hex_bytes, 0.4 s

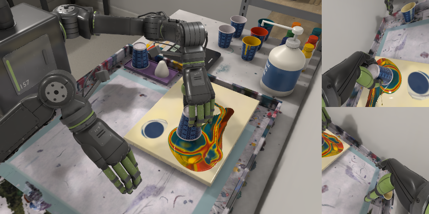R -91 555 377, 0 100 0, 84 0 -54, 96, tips 15 -12 123, 21 106 124, 4 106 125, -13 107 122, -28 104 102. L 94 587 578, 0 100 0, -22 0 98, 47, tips 16 -15 125, 21 -76 126, 4 -78 126, -12 -71 121, -28 -90 109. Base. Camera 738, 1 69 72, 100 -2 0

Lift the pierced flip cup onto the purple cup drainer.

8008008008008008000008008008008008008008008008008008008008008008008007FF7B5800800800AA5800800800800800800800800800800800800800800800800800800
